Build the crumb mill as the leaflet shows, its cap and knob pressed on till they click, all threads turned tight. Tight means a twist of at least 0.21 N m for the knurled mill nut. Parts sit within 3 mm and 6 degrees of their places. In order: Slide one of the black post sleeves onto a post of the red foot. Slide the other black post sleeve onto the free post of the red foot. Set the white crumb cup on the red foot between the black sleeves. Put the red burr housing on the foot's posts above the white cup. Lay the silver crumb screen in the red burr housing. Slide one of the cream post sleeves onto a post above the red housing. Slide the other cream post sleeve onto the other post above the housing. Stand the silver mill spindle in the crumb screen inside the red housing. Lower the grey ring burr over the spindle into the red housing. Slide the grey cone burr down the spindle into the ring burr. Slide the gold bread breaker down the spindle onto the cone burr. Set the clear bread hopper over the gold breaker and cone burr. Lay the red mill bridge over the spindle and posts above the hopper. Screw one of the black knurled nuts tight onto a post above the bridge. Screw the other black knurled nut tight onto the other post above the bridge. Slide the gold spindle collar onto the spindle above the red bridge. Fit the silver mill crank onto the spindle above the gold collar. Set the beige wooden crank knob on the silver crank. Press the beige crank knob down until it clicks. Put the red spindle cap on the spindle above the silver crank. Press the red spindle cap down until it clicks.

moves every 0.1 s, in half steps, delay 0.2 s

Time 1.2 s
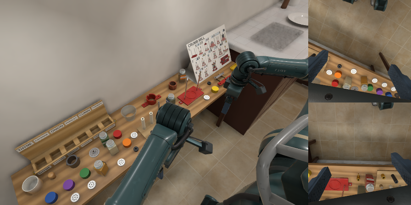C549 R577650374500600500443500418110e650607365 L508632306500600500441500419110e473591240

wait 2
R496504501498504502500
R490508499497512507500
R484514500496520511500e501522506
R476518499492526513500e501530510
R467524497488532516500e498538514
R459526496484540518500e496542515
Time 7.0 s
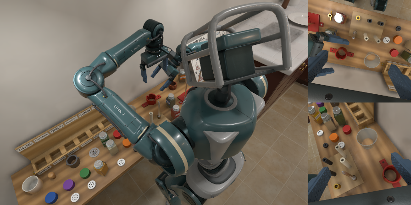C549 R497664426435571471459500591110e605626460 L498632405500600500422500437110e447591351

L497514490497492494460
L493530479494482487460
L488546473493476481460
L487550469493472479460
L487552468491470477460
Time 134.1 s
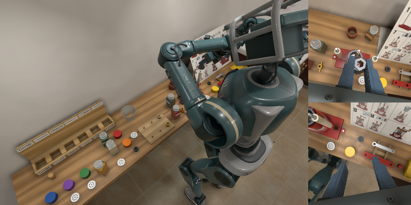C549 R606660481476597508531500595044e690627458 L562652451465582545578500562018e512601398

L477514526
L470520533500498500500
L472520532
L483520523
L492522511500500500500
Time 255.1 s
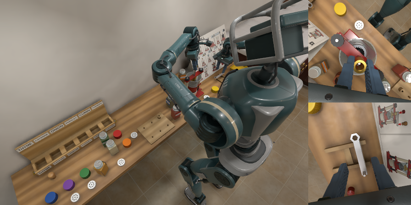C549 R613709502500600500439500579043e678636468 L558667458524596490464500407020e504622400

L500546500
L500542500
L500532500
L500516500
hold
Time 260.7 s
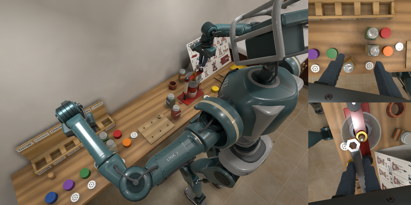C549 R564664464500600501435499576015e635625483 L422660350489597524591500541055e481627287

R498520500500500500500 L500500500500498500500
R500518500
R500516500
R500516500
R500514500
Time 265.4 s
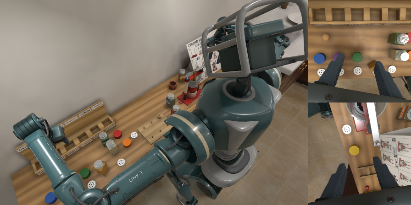C549 R580661465500600500437500577048e651627451 L393660334489597524591500542055e452627271

B505526500
B504521500
B503515500
B502509500
hold
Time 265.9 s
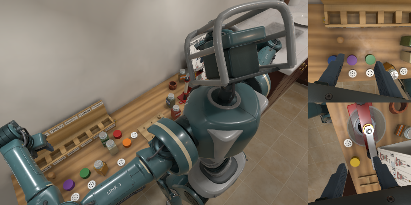C549 R568661459500600500437500577048e639627445 L381660328489597524591500542055e440627265

hold
L500504500
L490528497500496500500
L477558495500490500500
L469584494500486500500
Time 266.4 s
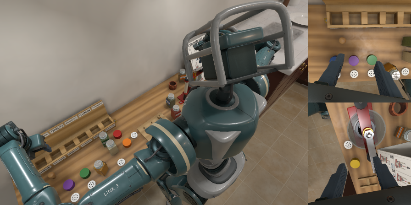C549 R568661459500600500437500577048e639627445 L379664328489597523590500544055e440627265

L465596493500484500500
L463600493500484500500
L463602493500482502500
L462602491500482502500
L462598491500484502500
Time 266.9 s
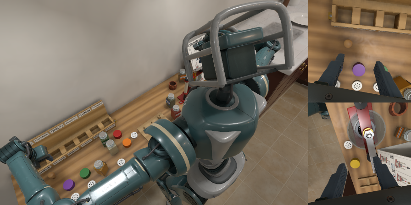C549 R568661459500600500437500577048e639627445 L371687327486597522583499555055e438629268

L469582494500486500500
L477562497498490500500
L488534498
L496510499500498502500
hold
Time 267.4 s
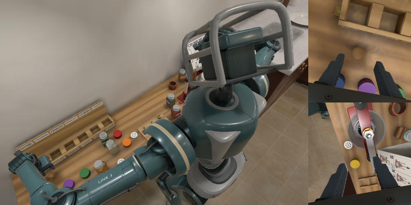C549 R568661459500600500437500577048e639627445 L364706325484597519577500564055e434633274

L500498500
hold
hold
hold
L498500502
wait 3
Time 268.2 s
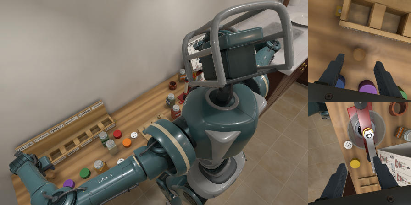C549 R568661459500600500437500577048e639627445 L364706326483597520577500564055e434633274

L498520502
L497542505
L495556507
L495552507
L497540505
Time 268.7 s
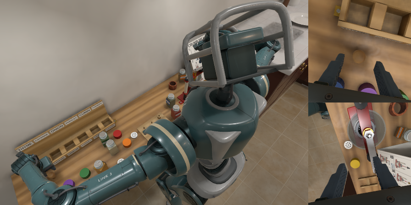C549 R568661459500600500437500577048e639627445 L363713326483597520577500564055e433635277

L496526503
L498512500
L500504500
hold
L500500500500500500464
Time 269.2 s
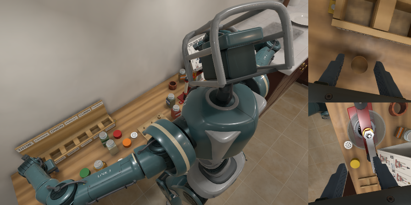C549 R568661459500600500437500577048e639627445 L362719327483597520577500564055e432637280

hold
hold
hold
hold
hold
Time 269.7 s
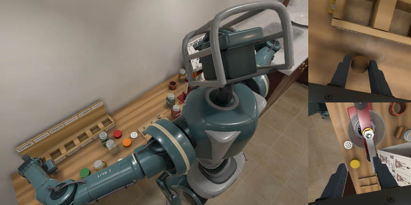C549 R568661459500600500437500577048e639627445 L362719327483597520577500564028e432637280

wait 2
L518482514
L539462529
L563452543
L578456553
L586458560
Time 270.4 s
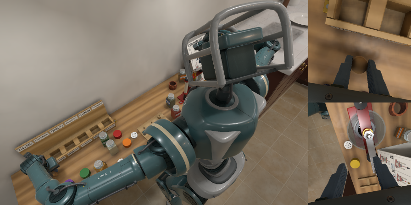C549 R568661459500600500437500577048e639627445 L367714331483597520577500564027e433634275

L586458562
L588458562
L588458562
L588458562
L586458564
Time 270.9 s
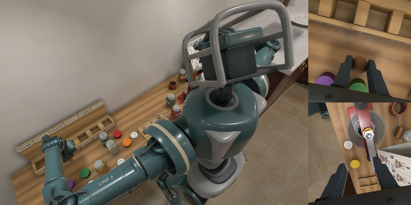C549 R568661459500600500437500577048e639627445 L390703346483597520577500564027e436632271

L586458564e485494522
L586458562e480492531
L586458562500502500500
L586458562
L588458562
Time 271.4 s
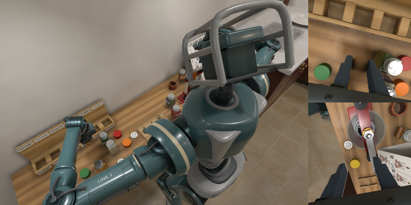C549 R568661459500600500437500577048e639627445 L415691364483597520577500564027e432631278

L588458562
L588456562
Re500500498 L586458562e478486586
L586458564e484478595
L588456564
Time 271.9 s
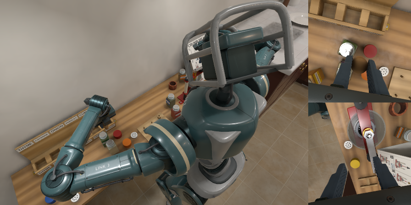C549 R568661459500600500437500577048e639627445 L438679380483597520577500563027e426630296

L588456562
L586458562
L586458562
L588456562
L588456562
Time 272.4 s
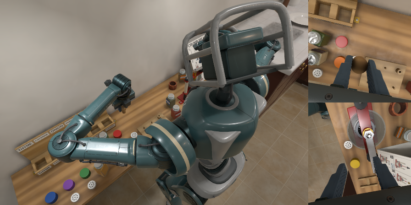C549 R568661459500600500437500577048e639627445 L459669394484597519577501563027e426624324

L586458562502500500500e539464601
L586458562
L588458562
L590462564
L590470564
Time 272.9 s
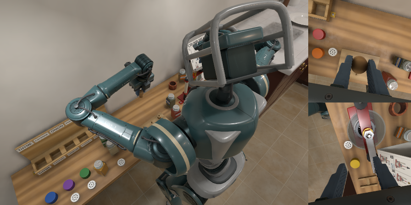C549 R568661459500600500437500577048e639627445 L482658410484597520577500563027e437615351

L590480566
L590490564502502498500
L577496556
L559498542
L532500524
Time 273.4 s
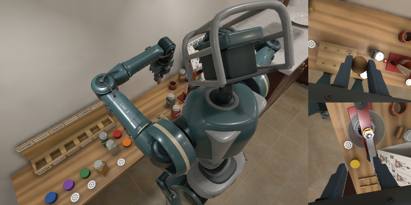C549 R568661459500600500437500577048e639627445 L506652426484597519578500563027e456610371

hold
hold
hold
hold
hold
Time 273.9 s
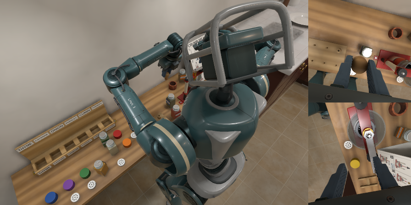C549 R568661459500600500437500577048e639627445 L511652430485597520578499563027e460610374

hold
L500500498
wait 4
B500497500
B499493500
B499488500
B498483500
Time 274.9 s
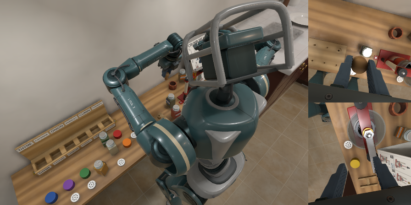C549 R569661460500600500437500577048e640627446 L513652431485597520578499563027e461610374

B498479500
B497476500
B497473500
B497470500
B496467501
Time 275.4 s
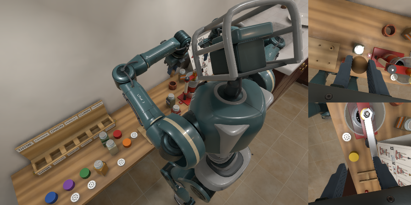C549 R579661467500600500437500577048e649627452 L523652437485597520578499563027e470610381

B496465501
L502500500 B496463500
B496462500
B496460500
B495460500
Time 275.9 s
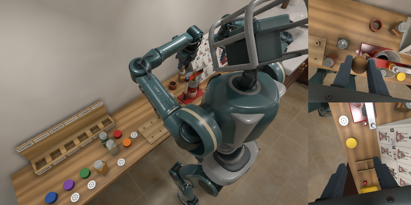C549 R595661477500600500436500577048e664627462 L539652448485597520578499563027e486610391

B495460500
B496461501
B496462501
B496463500
B496465500
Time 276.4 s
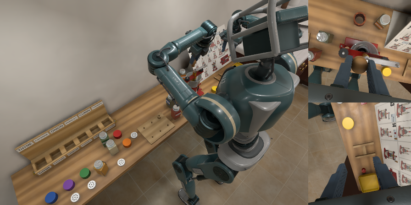C549 R611661488500600500436500577048e682627473 L555652458485597520578499563027e503610402

B496467500
B497469500
B497472500
B497476500
B498480500
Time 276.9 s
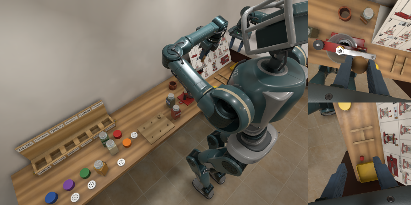C549 R625661497500600500436500577048e696627483 L569652468485597520578499563027e517610411

B498484500
B499487501
B499491501
hold
hold
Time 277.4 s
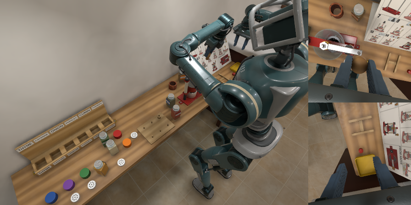C549 R632661502500600500436500577048e703627487 L576652472484597520578499563027e524610416

hold
hold
hold
hold
hold
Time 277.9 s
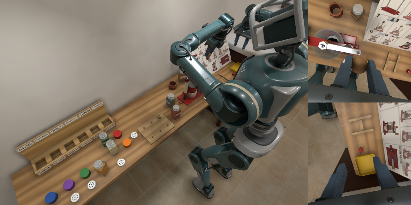C549 R632661501500600500436500577048e703627487 L576652472485597520578499563027e524610416

L497516505496500503500
L495532509493500507500
L494540511493500507500
L494536511495500507500
L495528507497500505500
L498524502
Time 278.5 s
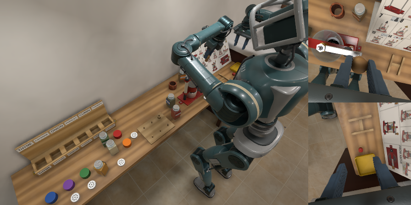C549 R632661501500600500436500577048e703627487 L574659474480597516577506563027e527613418

L500520498
L500518498
L500514500
L500514500
hold
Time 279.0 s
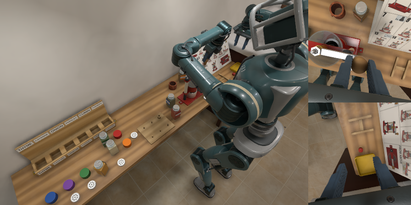C549 R632661501500600500436500577048e703627487 L574664474479597515577507563027e527615418

L500504500
hold
hold
L500500500500500500510
L500500500500500500508
hold
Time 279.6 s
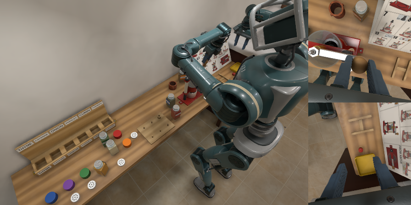C549 R632661501500600500436500577048e703627487 L574666474479597515577507563032e526616418

hold
L500498500497500496500
L500492500495500491500
L502488500490500487500
L502486500490500485500
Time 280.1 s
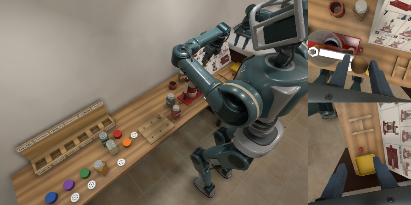C549 R632661501500600500436500577048e703627487 L574664474483598512578505563035e526616418

L504484499489500483500
L502484500489498483500
L504484499488498484500
L504486499490500485500
L502490500493500491500
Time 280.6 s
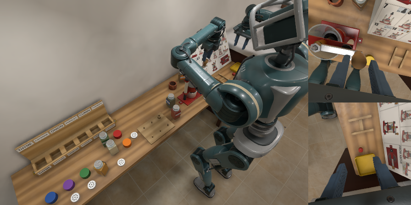C549 R632661501500600500436500577048e703627487 L575661474496600503578501563035e525617418

L500496500497500496500
hold
hold
L500500500500500500465
hold
hold
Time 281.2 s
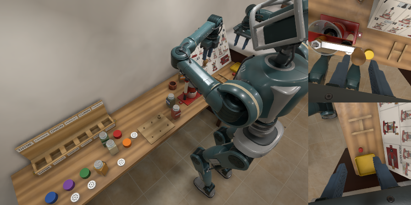C549 R632661501500600500436500577048e703627487 L575659474500600500578500563035e525617418

hold
hold
hold
hold
hold
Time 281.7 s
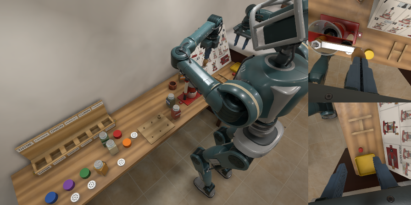C549 R632661501500600500436500577048e703627487 L575659474500600500578500563000e525617418

L500508500
L500520500
L500528500
L500526500
L498528500
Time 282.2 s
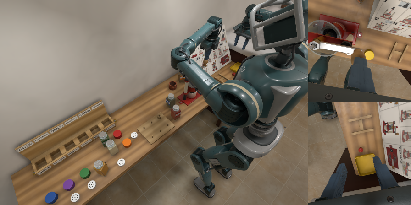C549 R632661501500600500436500577048e703627487 L575662474500600500578500563000e525619418

L498536500
L498540500
L496540499
L496540499
hold
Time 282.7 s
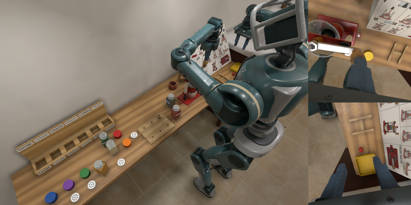C549 R632661501500600501436499577048e703627487 L576663474500600501578499563000e525619418

hold
L496542499
L496544499
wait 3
R499496504 L494540499
R503474504 L494518499
R507450503 L493494497496500501540
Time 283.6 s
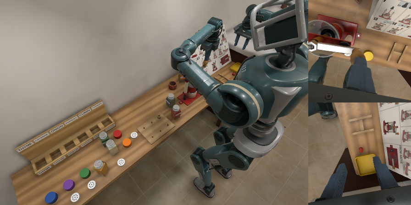C549 R632660501500600501436499577048e703627487 L576663474500600501578499563000e525619418

R507440503 L487470492498500500540
R508446501 L477452483500500500540e483464482
R506468499 L456462464502500500540e456462460
L431486445500500500534e433480443
R498500500 L418500435
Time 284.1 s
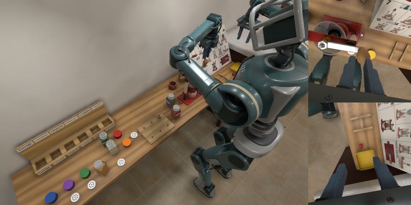C549 R634648502500600500436500577048e701625489 L569656469500600500578500563030e521614414

L415506431
L417512431
L418518433
L420528435
L422538437
